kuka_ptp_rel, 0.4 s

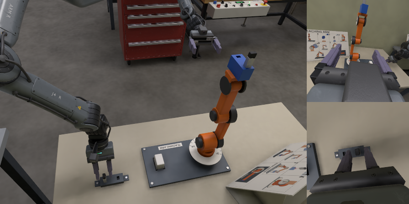R joints 63 50 -125 94 -28 -47 -15, 403 -376 775, 35 -29 -89, -63 -78 0, 37. L joints -5 62 -35 116 8 16 45, 467 181 1085, 68 -73 0, -73 -68 0, 94. Torso joints 541. Base. Camera 748 -575 1558, -40 57 -72, 79 61 5

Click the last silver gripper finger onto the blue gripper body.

R: PTP_REL {A1 -0.38, A2 -0.37, A3 -0.11, A4 -0.99, A5 0.63, A6 0.52, A7 -0.37}
R: GRIP(0.0)
